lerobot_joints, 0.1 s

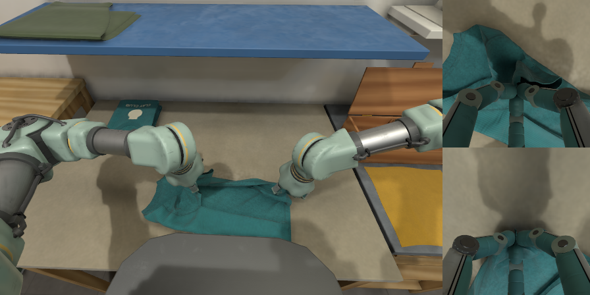R joints 97 37 -124 128 81 -77 -51, 427 -173 45, 24 0 -97, -96 14 -24, 2, tips 0 -10 144, 8 4 143, -7 4 143. L joints 73 32 -84 134 101 -126 -72, 420 106 100, 35 0 -94, 79 -54 29, 1, tips 0 9 144, 7 -4 143, -7 -4 143. Torso joints 361. Base. Head 3 49. Camera 104 3 593, 66 3 -75, 5 -100 0
{"right_j1.pos": 97.2, "right_j2.pos": 37.4, "right_j3.pos": -123.9, "right_j4.pos": 127.9, "right_j5.pos": 81.2, "right_j6.pos": -76.6, "right_j7.pos": -51.3, "right_grip.pos": 1, "right_thumb_x.pos": 0.0, "right_thumb_y.pos": -9.6, "right_thumb_z.pos": 143.9, "right_index_x.pos": 8.0, "right_index_y.pos": 4.2, "right_index_z.pos": 143.0, "right_middle_x.pos": -7.5, "right_middle_y.pos": 4.0, "right_middle_z.pos": 143.1, "left_j1.pos": 73.2, "left_j2.pos": 31.6, "left_j3.pos": -84.5, "left_j4.pos": 133.5, "left_j5.pos": 100.6, "left_j6.pos": -125.6, "left_j7.pos": -71.6, "left_grip.pos": 1, "left_thumb_x.pos": 0.0, "left_thumb_y.pos": 9.3, "left_thumb_z.pos": 143.9, "left_index_x.pos": 7.2, "left_index_y.pos": -3.8, "left_index_z.pos": 143.2, "left_middle_x.pos": -7.3, "left_middle_y.pos": -4.0, "left_middle_z.pos": 143.2, "t1.pos": 361.4, "forward.pos": 0.0, "left.pos": 0.0, "turn_left.pos": 0.0, "pan.pos": 2.8, "tilt.pos": 48.6}

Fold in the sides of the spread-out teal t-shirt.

{"right_j1.pos": 96.4, "right_j2.pos": 37.3, "right_j3.pos": -124.2, "right_j4.pos": 129.0, "right_j5.pos": 79.4, "right_j6.pos": -77.4, "right_j7.pos": -48.9, "right_grip.pos": 10, "right_thumb_x.pos": 0.0, "right_thumb_y.pos": 9.2, "right_thumb_z.pos": 132.0, "right_index_x.pos": -14.8, "right_index_y.pos": -8.9, "right_index_z.pos": 125.0, "right_middle_x.pos": 16.5, "right_middle_y.pos": -9.1, "right_middle_z.pos": 124.1, "left_j1.pos": 71.6, "left_j2.pos": 32.1, "left_j3.pos": -86.3, "left_j4.pos": 136.1, "left_j5.pos": 99.2, "left_j6.pos": -125.5, "left_j7.pos": -68.1, "left_grip.pos": 11, "left_thumb_x.pos": 0.0, "left_thumb_y.pos": -9.1, "left_thumb_z.pos": 132.0, "left_index_x.pos": -16.9, "left_index_y.pos": 9.1, "left_index_z.pos": 124.1, "left_middle_x.pos": 16.2, "left_middle_y.pos": 8.9, "left_middle_z.pos": 125.0, "t1.pos": 361.4, "forward.pos": 0.0, "left.pos": 0.0, "turn_left.pos": 0.0, "pan.pos": 2.9, "tilt.pos": 48.6}
